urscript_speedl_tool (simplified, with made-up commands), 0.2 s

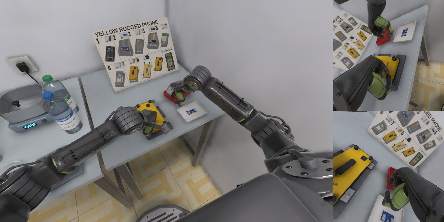R 45 492 487, 0 100 0, -48 0 88, 13, tips 17 27 106, 17 67 108, 6 43 74, -10 40 66, -21 39 60. L -64 513 339, -1 100 1, -27 1 -96, 3, tips 17 -34 106, 18 -59 108, 6 -44 63, -10 -43 56, -22 -42 51. Base. Head -23 49. Camera 537, 0 76 66, 100 0 0

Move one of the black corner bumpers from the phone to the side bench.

right: speedl(in_tool([0.000, 0.000, 0.000, 0.00, 0.00, 0.00]), a=5)
right: rq_move(220)
right: set_thumb([0.000, 0.000, 0.000])
right: set_index([0.000, 0.000, 0.000])
right: set_middle([0.000, 0.000, 0.000])
right: set_ring([0.000, 0.000, 0.000])
right: set_little([0.000, 0.000, 0.000])
left: speedl(in_tool([-0.001, 0.000, -0.015, 0.00, 0.00, 0.00]), a=5)
left: rq_move(255)
left: set_thumb([0.000, 0.000, 0.000])
left: set_index([0.000, 0.000, 0.000])
left: set_middle([0.000, 0.000, 0.000])
left: set_ring([0.000, 0.000, 0.000])
left: set_little([0.000, 0.000, 0.000])
set_base([0.000, 0.000, 0.00])
set_head([0.00, 0.00])
